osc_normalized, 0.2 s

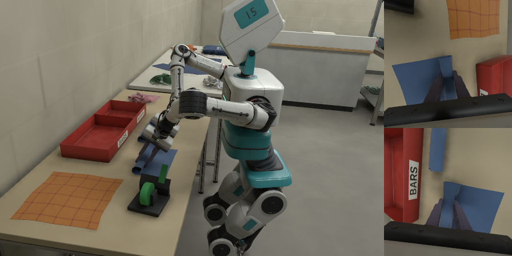R 474 -40 30, 48 -10 -87, -85 18 -49, 31. L 503 97 31, 48 -10 -87, 85 -18 49, 31. Base. Camera 386 1333 770, -7 -91 -42, -100 5 5

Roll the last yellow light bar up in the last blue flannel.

[0.006, -0.003, -0.001, -0.048, -0.181, 0.004, 0.57, 0.010, 0.002, 0.002, -0.032, -0.170, 0.015, 0.57, 0.000, 0.000, 0.000]
